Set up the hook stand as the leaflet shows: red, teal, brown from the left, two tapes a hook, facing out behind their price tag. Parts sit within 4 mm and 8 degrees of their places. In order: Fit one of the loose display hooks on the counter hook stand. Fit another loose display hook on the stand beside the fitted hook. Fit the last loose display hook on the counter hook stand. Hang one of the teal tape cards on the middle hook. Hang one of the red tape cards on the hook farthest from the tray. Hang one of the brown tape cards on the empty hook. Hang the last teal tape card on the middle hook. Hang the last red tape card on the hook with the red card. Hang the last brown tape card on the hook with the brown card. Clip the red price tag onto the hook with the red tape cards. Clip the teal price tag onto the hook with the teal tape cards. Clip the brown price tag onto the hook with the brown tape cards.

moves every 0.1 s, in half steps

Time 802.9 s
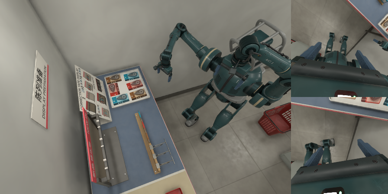C556 R537740459500600499436500577110e567683528 L603658380500600499436501577110e668638370

hold
R500496500 L500496500
R500486500e500486500 L500486500e500486500
R500470500e500470500 L500472500e502468499
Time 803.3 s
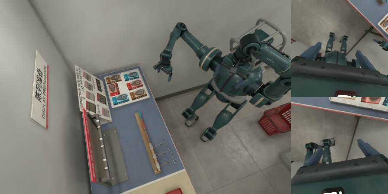C556 R537738459500600500436500577110e567681528 L603656380500600499436501577110e668637371

R500458500e500458500 L500458500e500458500
R500450500e502454499 L500448500e496458506
R500452500e502456499 L500452500e497458511
R500458500e500460500 L500458500e499458507
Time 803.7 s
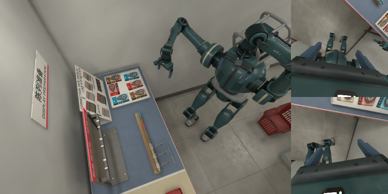C556 R537728459500600499436500577110e568672528 L603645380500600499436501577110e667628372

R500458500e500460500 L500458500e502458508
R500458500e500458500 L500458500e501458506
R500460500e500458500 L500460500e501460497
R500462500e500460500 L500462500e500460496
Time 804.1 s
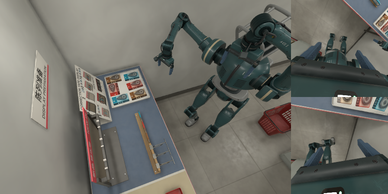C556 R537719459500600499436500577110e568663528 L603637380500600499436501577110e667619373

R500462500e500460500 L500462500e500460496
R500460500e500460500 L500460500e501460497
R500462500e500460500 L500462500e499462489
R500472500e498464501 L500472500e504460487
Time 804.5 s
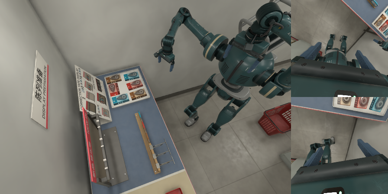C556 R537710459500600499436500577110e568654528 L603628380500600500436501577110e667610371

R500486500e498478501 L500486500e505474493
R500496500e500492500
Re500502500 L500498500
hold
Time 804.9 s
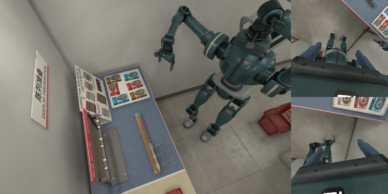C556 R537709459500600499436500577110e567651528 L603626380500600499436501577110e668607370

hold
hold
B503500500
B511500500
B522499500
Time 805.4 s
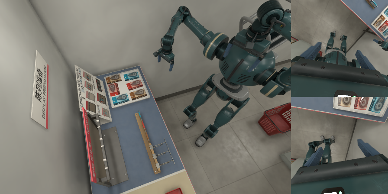C556 R535709458500600499436500577110e566651527 L601626378500600499436501577110e667607369

B533499500
B543499500
B550499500
B556498500
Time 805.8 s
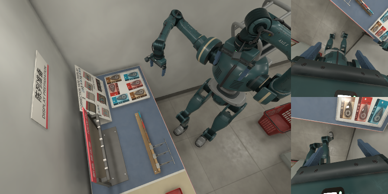C556 R519709445500600499436500577110e552651516 L585626366500600499436501577110e653607358

B561498500
B565498500
B566499500
B565499499
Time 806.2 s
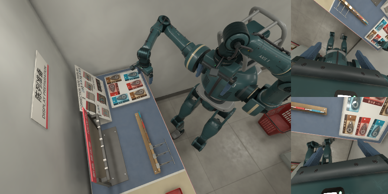C556 R496709427500600499436500577110e530651498 L562626348500600499436501577110e631607341

B562498499
B558498500
B552499500
B544499500
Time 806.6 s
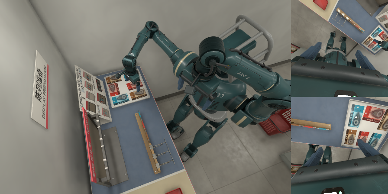C556 R477709412500600500436500577110e510651483 L542627332501600500436501577110e610607325

B536499500
B526499500
B515500500
B505500500
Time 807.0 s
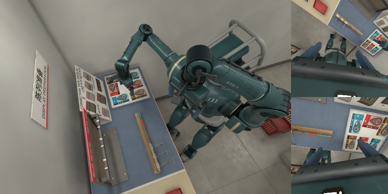C556 R469709406500600500436500577110e500651475 L535627326501600500436501577110e601607318

hold
hold
hold
hold
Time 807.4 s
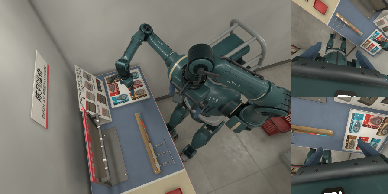C556 R470709406500600499436500577110e500651475 L535626327500600499436501577110e601607318

hold
hold
hold
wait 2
R499502503499504498500
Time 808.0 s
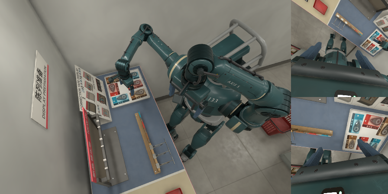C556 R470709406500600499436501577110e500651475 L535626327500600499436501577110e601607318

R497508504496508497500
R496512505494512496500
R496516506493514495500
R496522506492518493500
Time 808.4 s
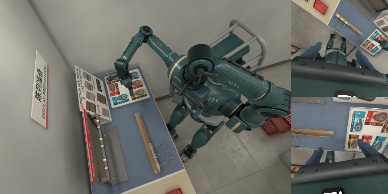C556 R469712408503600495444506583110e500656477 L535626327500600499436501577110e601607318

R496528505489522492500
R498534501488526490500
R502540495488526486500
R504546487487526484500e494566505
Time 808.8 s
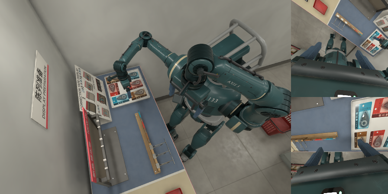C556 R469720407510598484462519591110e500668481 L535626327500600499436501577110e601607318

R508550476486526482500e490576498
R514552461487526480500e486582491
R519554450488524477500e485588480
R524552434488520477500e480588465
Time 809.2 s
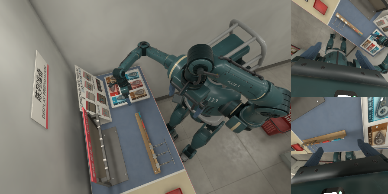C556 R471730399520594473481531593110e498686479 L535626327500600499436501577110e601607318

R535552419492516475500e478588453
R543544404493512477500e474584437
R551536393495508478500e472574424
R560528386498504479500e470564412
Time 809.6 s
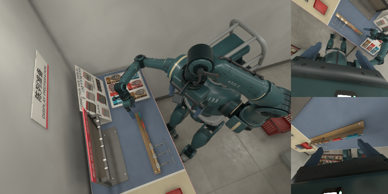C556 R482741376536587466498538593110e492704466 L535626327500600499436501577110e601607318

R572520377502498481500e467552398
R579510378504494487500e469538388
R584500380505492493500e473524381
R592494385508490498500e478510374
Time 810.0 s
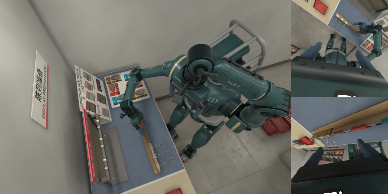C556 R499743349545585471496534594110e485713441 L535626327500600499436501577110e601607318

R596488394512488505500e483496371
R597486405512488510500e489480373
R595488417511488517500e497468376
R589488432511488521500e505460383
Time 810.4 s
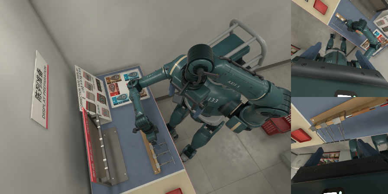C556 R518740331540590483486525596110e482709412 L535626327500600499436501577110e601607318

R583490444511490526500e512450388
R575494453508490529500e518444396
R564498463507492530500e524442407
R552500471505494531500e529442417
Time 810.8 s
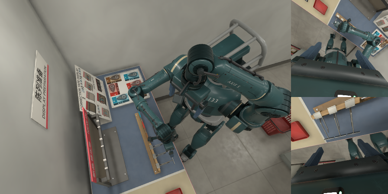C556 R535739319518598493474511596110e486698389 L535626327500600499436501577110e601607318

R544502475503496532500e532442427
R532502479501496533500e536444434
R525502483499496532500e535452446
R518502486497498529500e533456456
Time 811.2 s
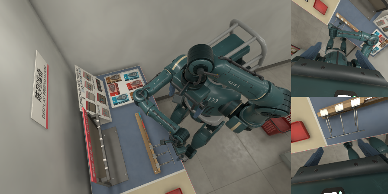C556 R542740315496600494470504595110e494686374 L535626327500600499436501577110e601607318

R512504489498500526500e531462464
R506502490498500521500e527466470
R505502493498498517500e524474476
R504500495497498513500e517482485
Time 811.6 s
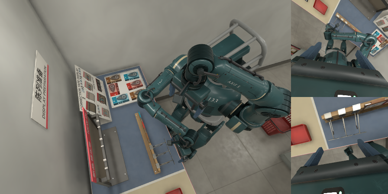C556 R544741313478597492469500595110e500678367 L535626327500600499436501577110e601607318

R503500496499500507500
R499500498499500503500
hold
R500500500500500500500
hold
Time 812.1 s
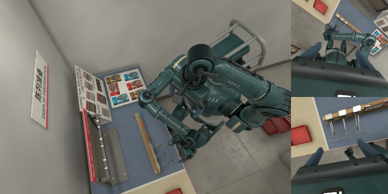C556 R544740313476597492469500595110e501677366 L535626327500600499436501577110e601607317

hold
R488518490497500508460
R475540477494500519460
R463560467491500527460
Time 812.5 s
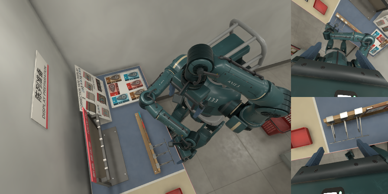C556 R541745310469595490469500595100e503678364 L535626327500600499436501577110e601607318

R455572460490500532460e533520476
R453574461491500530460e536526475
R455570465492500524460e529532483
R460562475494500514463e520534490
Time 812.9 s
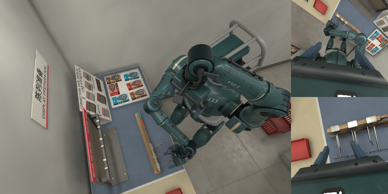C556 R531760302450585485470499595064e510684359 L535626327500600499436501577110e600608318

R465554484496500506500e505534502
R470548491e497540508
R476540492e495542512
R487522496e494526510
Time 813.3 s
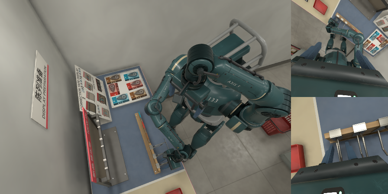C556 R524771299447583484470499595036e511693361 L535626327500600499436501577110e601607317

hold
hold
hold
R500500500501500502464
